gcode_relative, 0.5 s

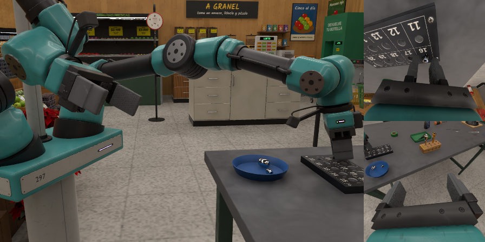R 521 -317 190, 93 -4 -37, 5 -98 21, 94. L 889 64 33, 22 1 -97, -7 100 0, 26. Camera 804 -713 268, -38 90 -22, 92 39 0

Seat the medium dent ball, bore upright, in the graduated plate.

T1 G91 G1 X0.0 Y-0.1 Z0.0
T2 G91 G1 X-4.0 Y0.6 Z27.0 A0.0 B0.0 C0.0 S40.0
